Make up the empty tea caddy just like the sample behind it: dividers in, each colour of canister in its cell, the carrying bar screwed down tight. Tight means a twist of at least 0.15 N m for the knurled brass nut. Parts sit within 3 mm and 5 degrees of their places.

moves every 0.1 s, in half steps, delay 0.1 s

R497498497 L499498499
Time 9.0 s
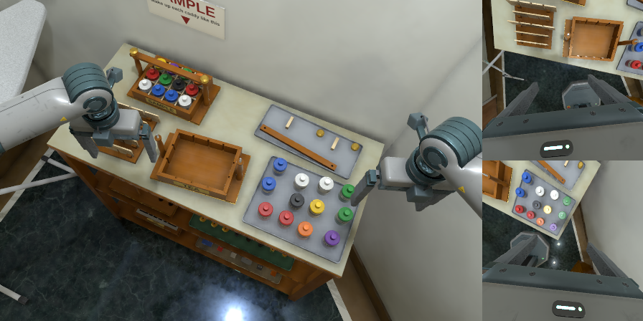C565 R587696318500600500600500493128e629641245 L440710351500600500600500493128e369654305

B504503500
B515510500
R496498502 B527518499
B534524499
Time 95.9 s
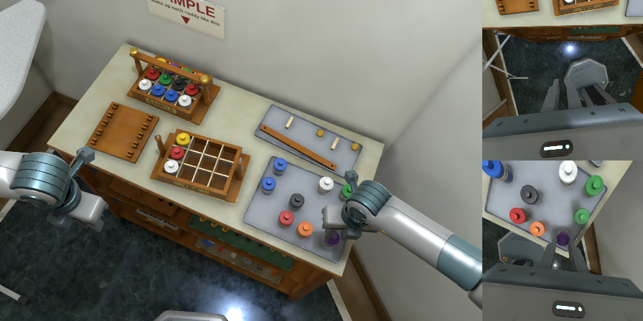C565 R574753315500600500600500493030e628667252 L427714309500600500596500471017e343650311

R499522499
R499528499
R499522499
R499514499
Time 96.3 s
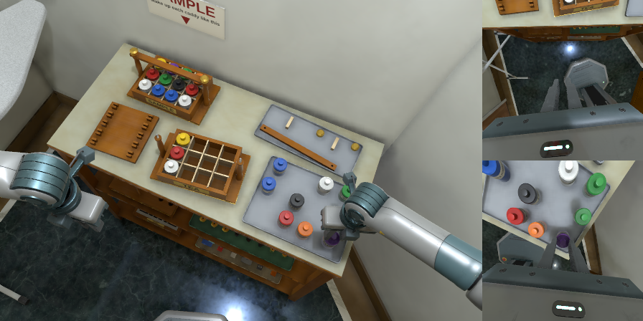C565 R574756315500600500600500493030e628668253 L427714309500600500596500471017e343650311

R499508499
hold
hold
hold
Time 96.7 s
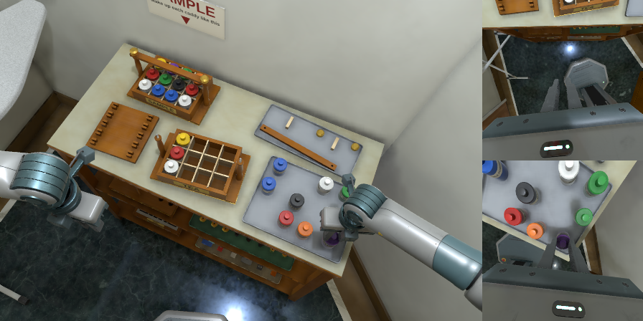C565 R574758315500600500600500493030e628669253 L427714309500600500596500471017e343650311

R500498497500500500470
hold
hold
hold
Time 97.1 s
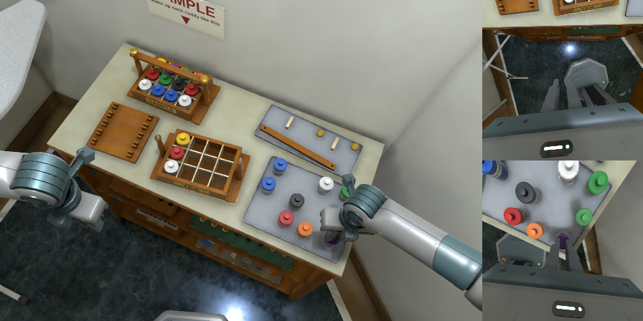C565 R574758315500600500600500493015e628669253 L427714309500600500596500471017e343650311

R499484499
R499460499
R487430502
R468406508
R438406515
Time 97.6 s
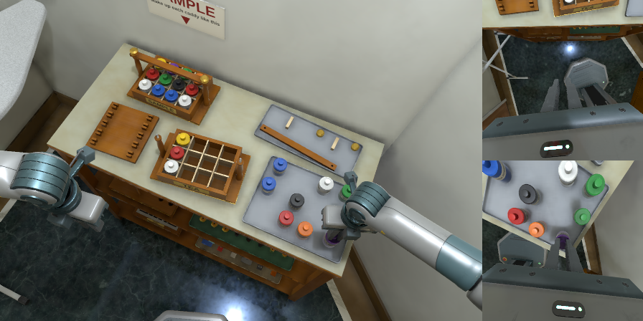C565 R573753315500600500600500493015e628668252 L427714309500600500596500471017e343650311

R410422527e461442581
R389448535e444436604
R378470544
R374484548
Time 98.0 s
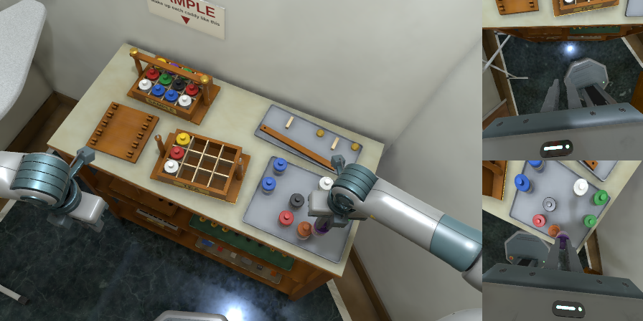C565 R558739320500600500600500493015e620656269 L427714309500600500596500471017e343650311

R375490552
R377494556e412472615
R380496562e403474610
R383496568e398476604
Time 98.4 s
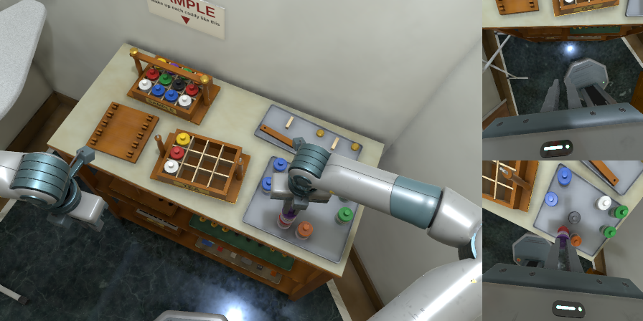C565 R540737329500600499600500493015e609652284 L427714310500600500596500471017e343650311

R384496572e396486597
R388494576
R391494579
R396494583
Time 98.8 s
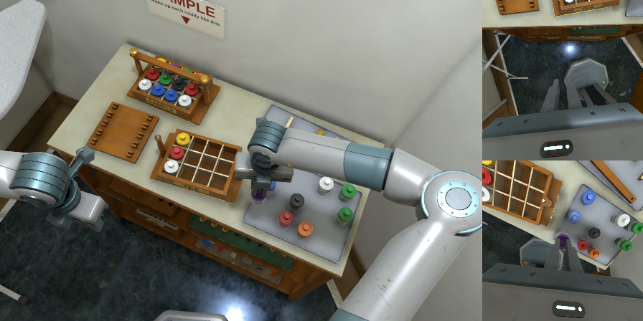C565 R520737341500600499600500493015e591648301 L427714310500600500596500471017e343650311

R397496587
R402496591e390510563
R404496594
R409494598
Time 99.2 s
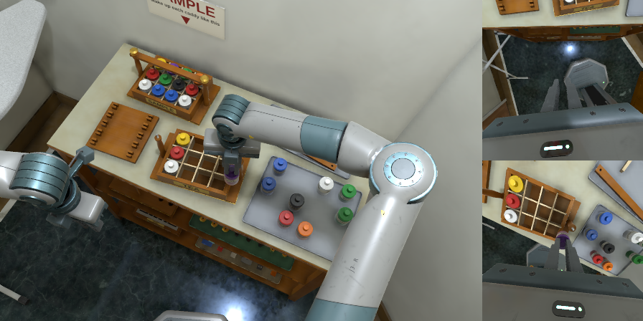C565 R502737356500600499600500493015e573649314 L427714310500600500596500471017e343650311

R414498601503500500500
R420504601
R430512596
R445522580
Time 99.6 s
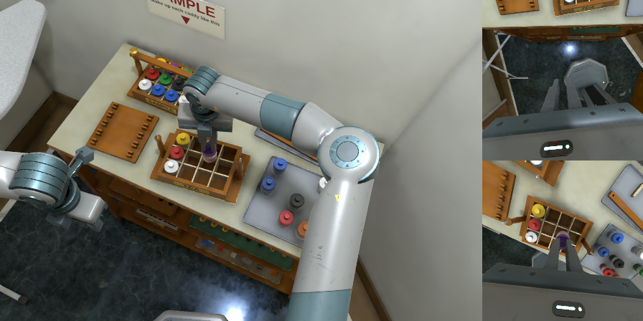C565 R486737373500600499600500493015e553653323 L427714310500600500596500471017e343650311

R464530557
R482528533
hold
hold
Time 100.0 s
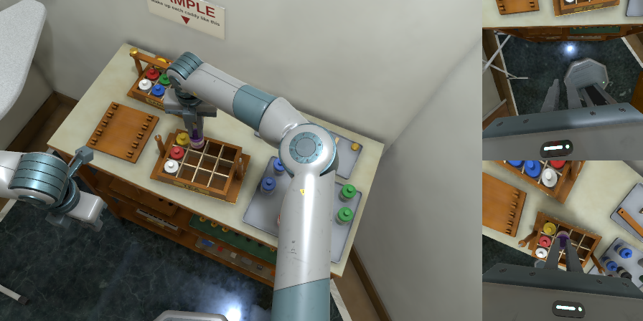C565 R478741385500600499600500493015e539660327 L427714310500600500596500471017e343650311

hold
hold
hold
hold
hold
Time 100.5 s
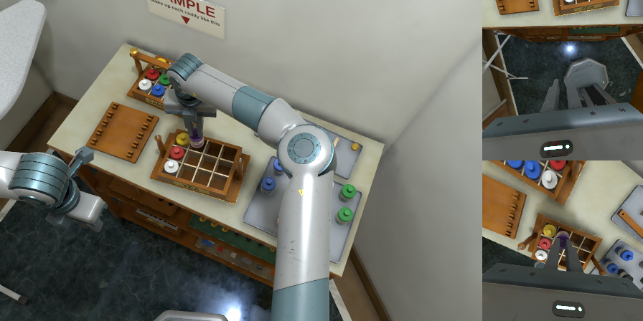C565 R478742385500600500600500493015e539661327 L427714310500600500596500471017e343650311

R506498497
hold
R506498497
hold
hold
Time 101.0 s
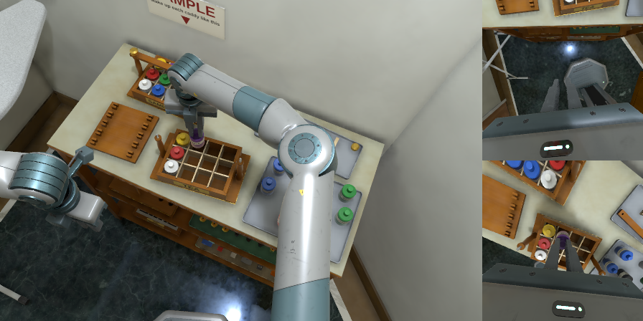C565 R479742385500600500600500493015e539661327 L427714310500600500596500471017e343650311

hold
R501508499
R501518499
R501534499
R503544497e493524504
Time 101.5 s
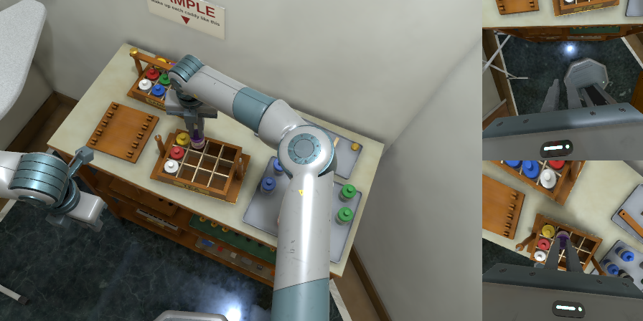C565 R479744386500600500600500493015e539661327 L427714309500600500596500471017e343650311

R503552497
R500550497501500501500
R500540497
R500528497
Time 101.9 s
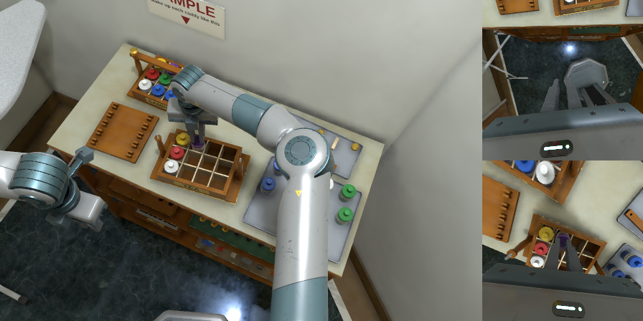C565 R479753386500600500600500493015e539665328 L427714310500600500596500471017e343650311

R503514497
R503506497
hold
R501500499500500500513
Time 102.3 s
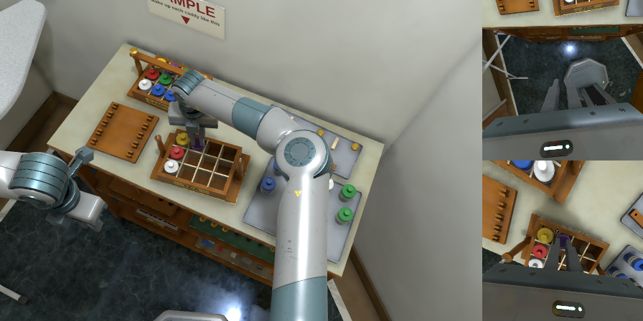C565 R479756385500600500600500493015e539668328 L427714310500600500596500471017e343650311

hold
hold
hold
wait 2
R507472496
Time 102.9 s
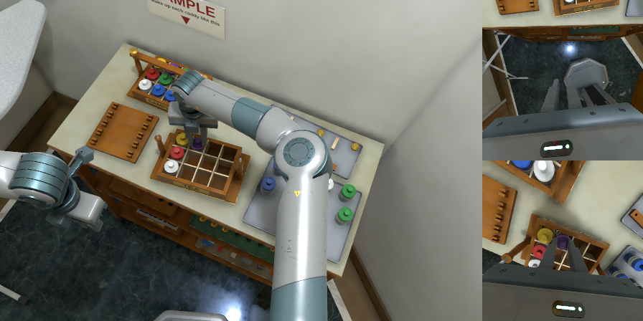C565 R479756386500600500600500493028e539668328 L427714310500600500596500471017e343650311

R518448493500500500503
R553438482500502500500
R588450468500504500500
R618468461500506500500
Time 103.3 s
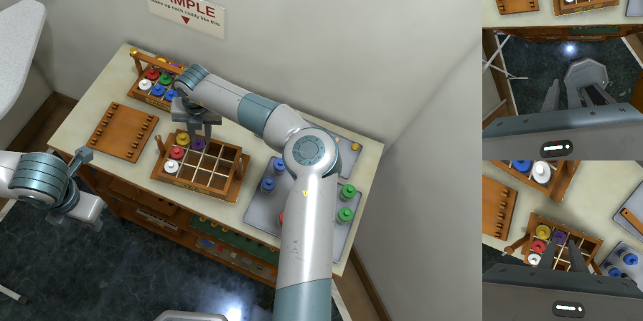C565 R483749384500600500600500493031e542664327 L427714310500600500596500471017e343650311

R626482458e615474464
R629492458499506501500
R628496456497506500500
R629498455499506499500
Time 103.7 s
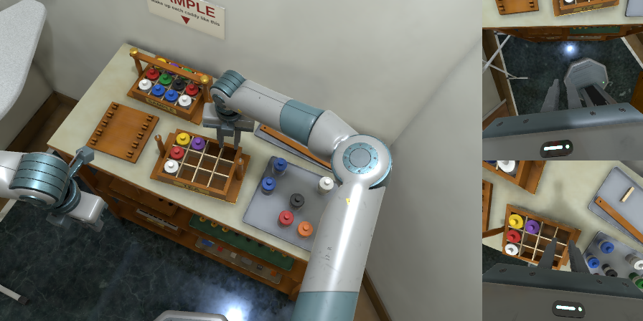C565 R507746376500600501599500489031e568658319 L427714309500600500596500471017e342650311

R629498455499506499500
R629498455500506500500e601496441
R631498456500506500500
R628498456500506500500
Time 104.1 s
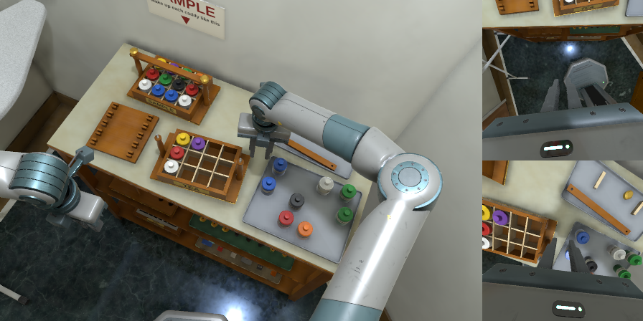C565 R527746370500600501599500486031e582658311 L427714309500600500596500471017e342650311

R628498456497506500500
R628500456497506500500
R629500458499506499500e576508429
R628498456499506499500e572506425
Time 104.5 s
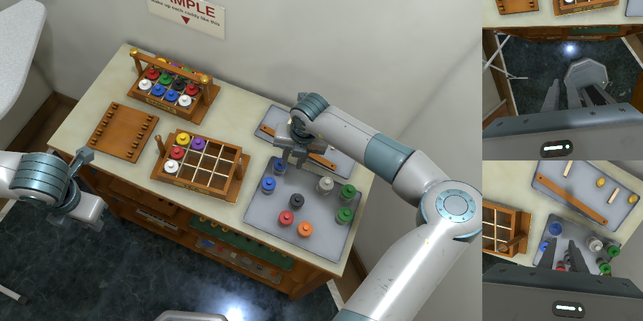C565 R549746363499600500598501482031e598658299 L427714309500600500596500471017e342650311

R628498456499506499500e568508424
R628500456500506500500e563516425
R626504455500506500500e558514425
R619512459500506500500e551518430
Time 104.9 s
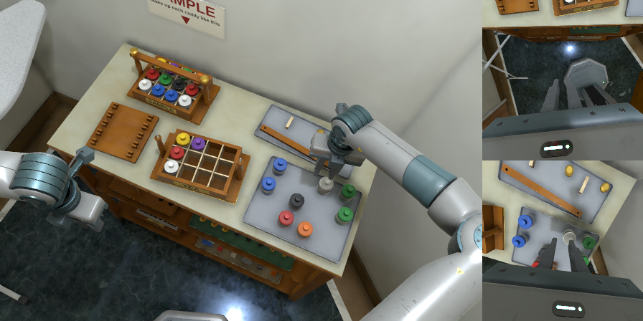C565 R571746356499600500598501479031e611660285 L427714309500600500596500471017e343650311

R607518464500506497500
R579528473
R549532481
R522524491
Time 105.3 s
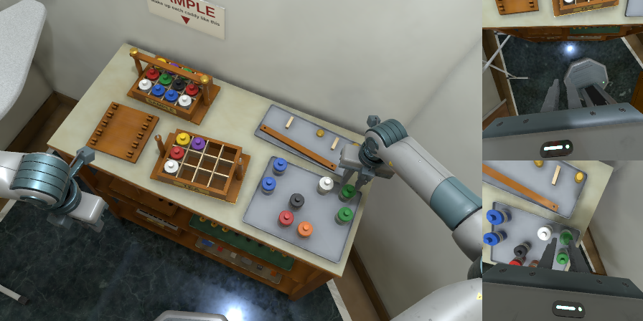C565 R588750350500600500597500476031e619663273 L427714309500600500596500471017e343650311

R507510496500500500500
R500500497
hold
hold
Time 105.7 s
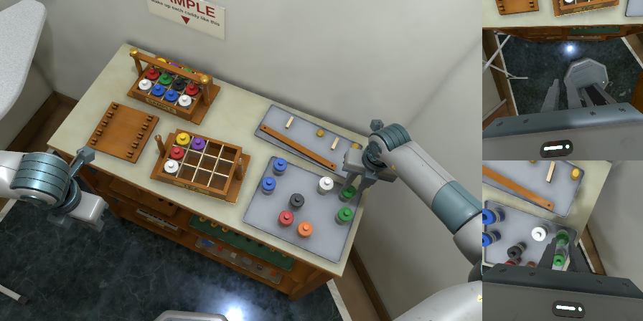C565 R590753349500600500597500476031e620665272 L427714309500600500596500471017e343650311

R499498499
hold
R494498500
hold
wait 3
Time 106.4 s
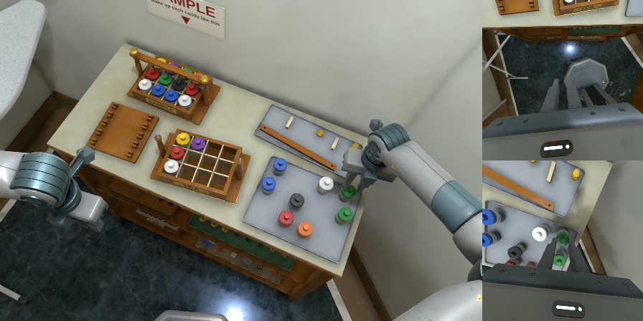C565 R589753350500600500597500476031e620665272 L427714309500600500596500471017e343650311

R497510497
R497522497
R497528497
R499522499
R499514499
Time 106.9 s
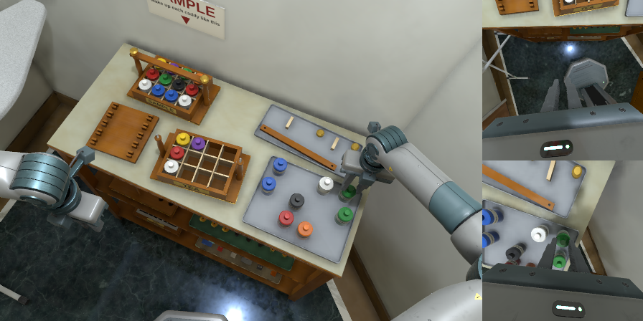C565 R589756349500600500597500476031e620666273 L427714309500600500596500471017e343650311

R499508499
hold
hold
hold
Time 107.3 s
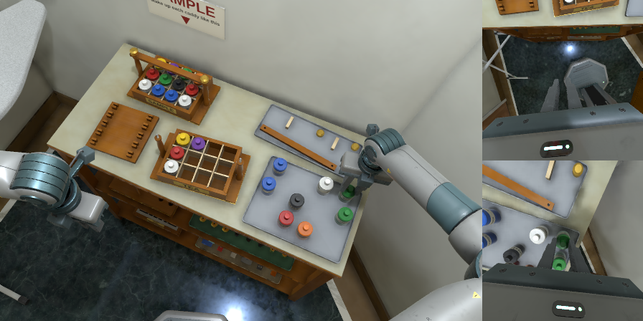C565 R589758350500600500597500476031e620667273 L427714309500600500596500471017e343650311

R500498497501500499470
hold
hold
hold
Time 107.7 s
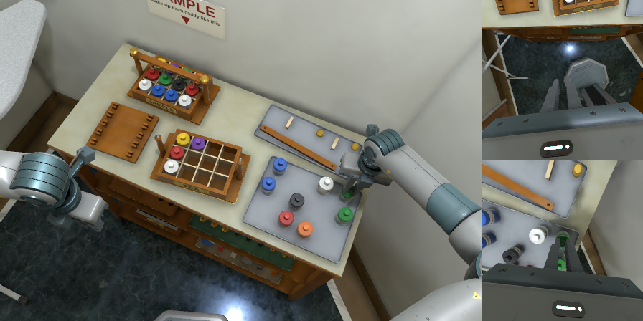C565 R589758349500600500597500476015e620667273 L427714309500600500596500471017e343650311

R499484499
R499458499
R492426503
R480398509e487458510
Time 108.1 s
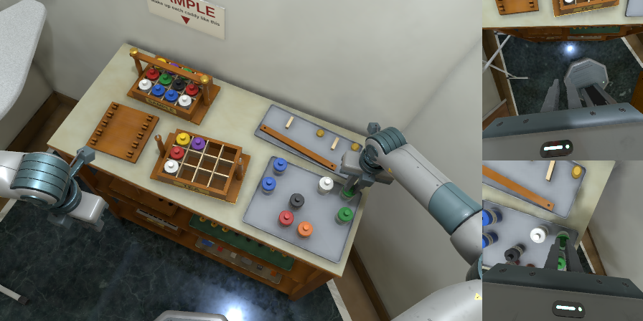C565 R589755350500600501597500476015e620666272 L427714310500600500596500471017e343650311

R458392521e474450530
R431402537e459448552
R406430549
R388456556
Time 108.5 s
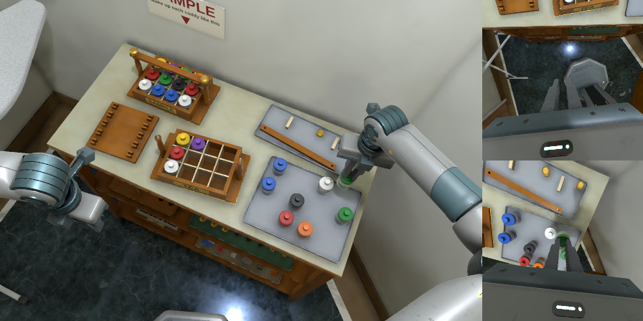C565 R582738354500600501597500476015e617659275 L427714309500600500596500471017e343650311

R380478556
R374492554
R371496551e418484585
R371500545
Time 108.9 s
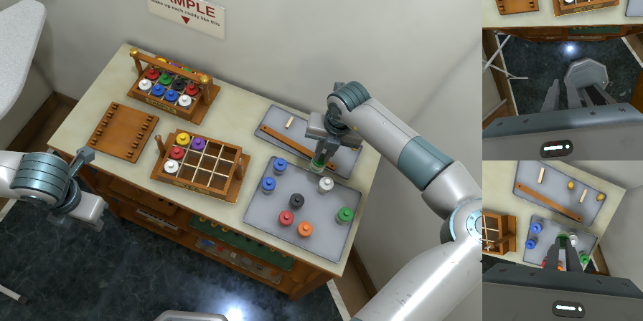C565 R562734364501600500597499476015e606655289 L427714310500600500596500471017e343650311

R369498541
R366500535
R365500531
R365502526e404496566
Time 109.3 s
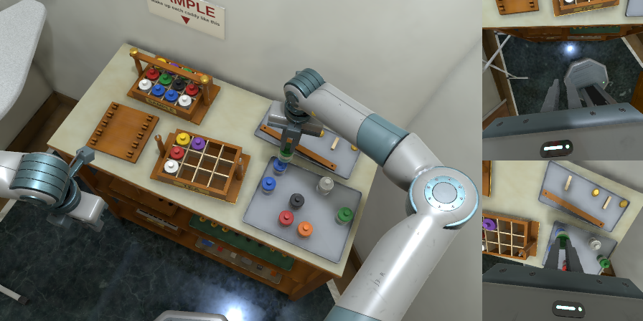C565 R539735372501600500597499476015e592653303 L427714309500600500596500471017e343650311

R365500520e402498562
R365500514e399496556
R363500510e399498550
R363500504
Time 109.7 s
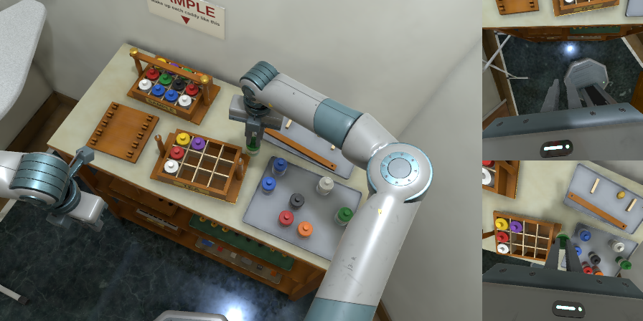C565 R516735375501600500597499476015e575652313 L427714309500600500596500471017e343650311

R363502499
R364504494
R368510490
R377516487
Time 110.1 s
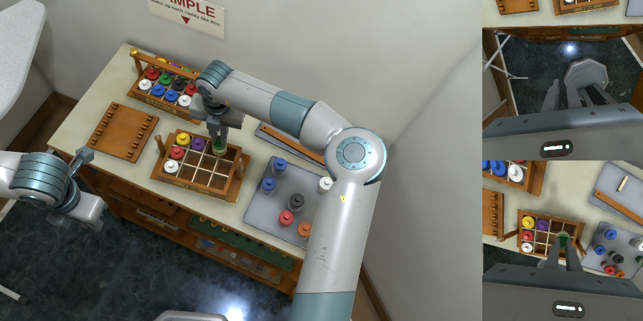C565 R492736376501600500597499476015e558652321 L427714310500600500596500471017e343650311

R399526487e418516522
R433532489
R463528492
hold
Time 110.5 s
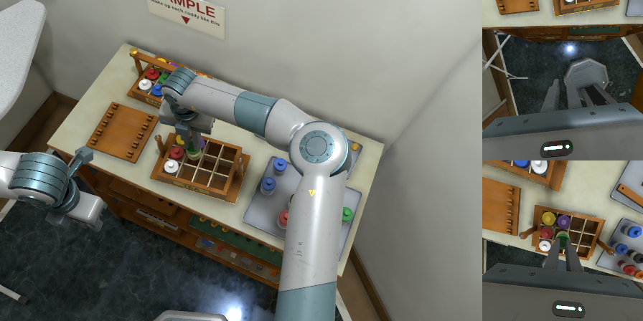C565 R476741374501600500597499476015e544654325 L427714310500600500596500471017e343650311

R497506497
hold
hold
hold
hold
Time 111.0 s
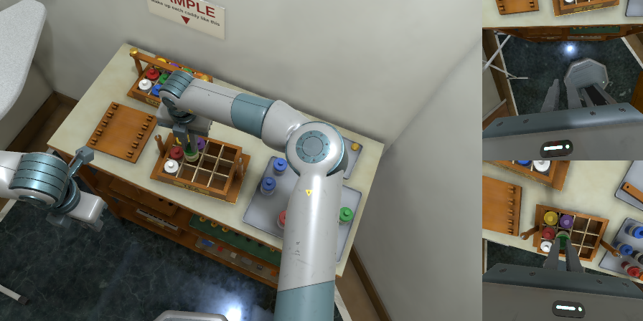C565 R475742374500600500597500476015e542655325 L427714309500600500596500471017e343650311

hold
R503498497
R504498496
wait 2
R503496497
hold
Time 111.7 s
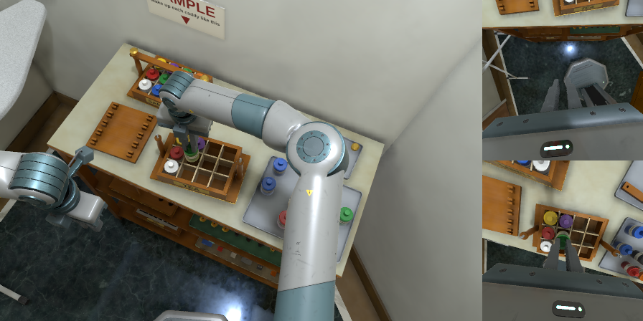C565 R475742374500600500597500476015e543655325 L427714310500600500596500471017e343650311

hold
R503508497
R501518499499500501500
R501534499
R501544499
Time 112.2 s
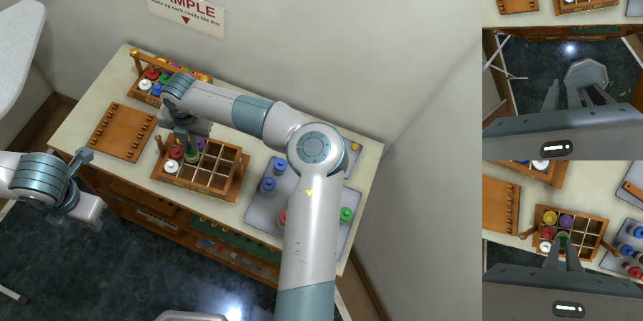C565 R475744374500600500597500476015e543656325 L427714309500600500596500471017e343650311

R501550499
R503550497
R503540497
R503528497
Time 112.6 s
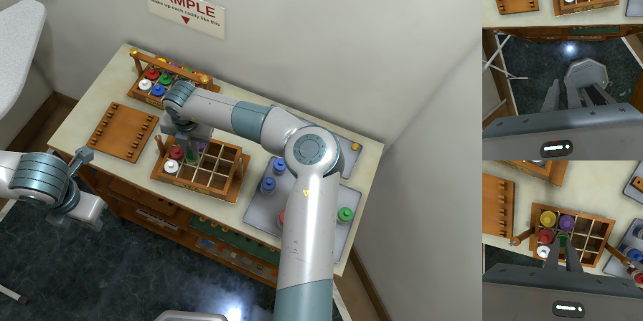C565 R475753374500600500597500476015e542661326 L427714310500600500596500471017e343650311

R501514499
R501506499
hold
R503500497500500500512
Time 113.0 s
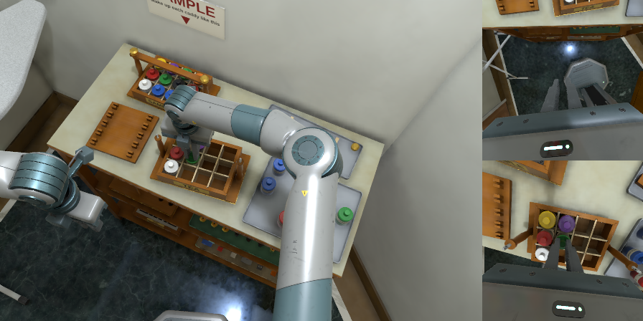C565 R475756374500600500597500476015e542663327 L427714309500600500596500471017e343650311

hold
hold
hold
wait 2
R504474493
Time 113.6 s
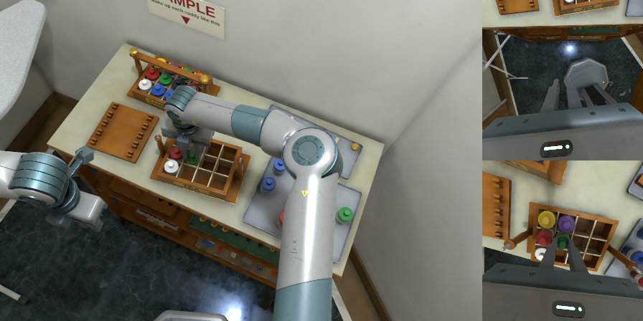C565 R475756374500600500597500476027e542664327 L427714310500600500596500471017e343650311

R511452486500500500503
R532442461
R554452435e570452476
R577466419e591454468
